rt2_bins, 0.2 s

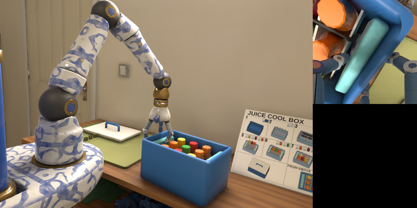R 445 -131 137, 0 0 -100, 13 99 0, 67, tips 0 -41 146, 36 21 147, -36 21 147. Base. Camera -398 -620 493, 84 51 -20, 53 -85 6

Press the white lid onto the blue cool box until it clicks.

0 128 136 128 128 128 128 134 128 128 128 128 128 128 128 128 128 128 128 128
